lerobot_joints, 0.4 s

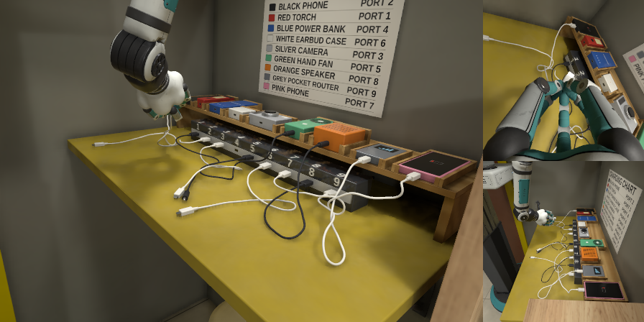R joints 32 69 131 -70 -66 87, 415 31 144, 58 65 -49, 60 -75 -27, 6, tips 0 -11 147, 8 -2 144, 7 9 146, -5 10 146, -10 -4 146. Torso joints 964. Base. Camera 27 -681 300, 62 71 -34, 77 -64 5
{"j1.pos": 32.3, "j2.pos": 68.8, "j3.pos": 130.7, "j4.pos": -70.4, "j5.pos": -65.7, "j6.pos": 87.0, "grip.pos": 4, "thumb_x.pos": 0.0, "thumb_y.pos": -11.1, "thumb_z.pos": 146.6, "index_x.pos": 7.7, "index_y.pos": -2.4, "index_z.pos": 144.4, "middle_x.pos": 6.6, "middle_y.pos": 9.3, "middle_z.pos": 146.2, "ring_x.pos": -5.5, "ring_y.pos": 9.7, "ring_z.pos": 145.6, "little_x.pos": -10.0, "little_y.pos": -4.2, "little_z.pos": 145.6, "t1.pos": 963.7, "forward.pos": 0.0, "left.pos": 0.0, "turn_left.pos": 0.0}

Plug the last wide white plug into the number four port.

{"j1.pos": 33.3, "j2.pos": 70.9, "j3.pos": 132.5, "j4.pos": -54.1, "j5.pos": -71.5, "j6.pos": 85.8, "grip.pos": 0, "thumb_x.pos": 0.0, "thumb_y.pos": -3.9, "thumb_z.pos": 142.6, "index_x.pos": 2.2, "index_y.pos": -0.7, "index_z.pos": 141.0, "middle_x.pos": 1.0, "middle_y.pos": 1.5, "middle_z.pos": 140.6, "ring_x.pos": -1.6, "ring_y.pos": 2.6, "ring_z.pos": 140.8, "little_x.pos": -2.4, "little_y.pos": -1.2, "little_z.pos": 140.8, "t1.pos": 963.7, "forward.pos": 0.0, "left.pos": 0.0, "turn_left.pos": 0.0}
